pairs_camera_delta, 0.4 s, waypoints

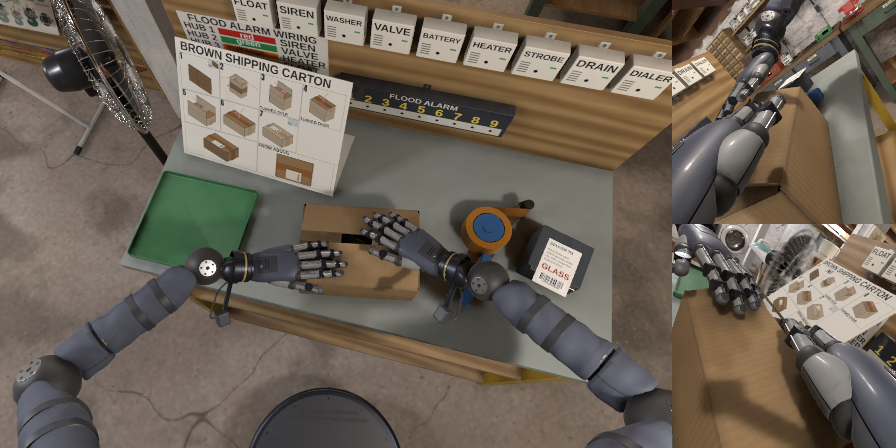R 122 78 930, -38 21 90, -68 -73 -11, 27, tips 56 104 74, 29 139 101, 4 153 103, -18 145 98, -40 123 85. L -65 122 930, 48 29 83, -87 27 41, 28, tips 56 -104 75, 26 -143 97, 7 -150 105, -17 -145 98, -40 -123 84. Base. Camera 992, -1 -37 -93

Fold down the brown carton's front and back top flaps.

R: position x=+2 y=-56 z=-53 rotation rx=-2.0 ry=-0.1 rz=-0.6 grip=+1 thumb thumb_x=+0 thumb_y=+0 thumb_z=+0 index index_x=-1 index_y=+3 index_z=-3 middle middle_x=+0 middle_y=+0 middle_z=-1 ring ring_x=+0 ring_y=+0 ring_z=+0 little little_x=+0 little_y=-1 little_z=+0 | L: position x=-3 y=+7 z=-65 rotation rx=+0.3 ry=-0.4 rz=+0.1 grip=+1 thumb thumb_x=+0 thumb_y=+1 thumb_z=+0 index index_x=+0 index_y=+0 index_z=+0 middle middle_x=-2 middle_y=-3 middle_z=-2 ring ring_x=-1 ring_y=+0 ring_z=+0 little little_x=+0 little_y=+1 little_z=+1 | base forward=+0 left=+0 turn_left=+0.0
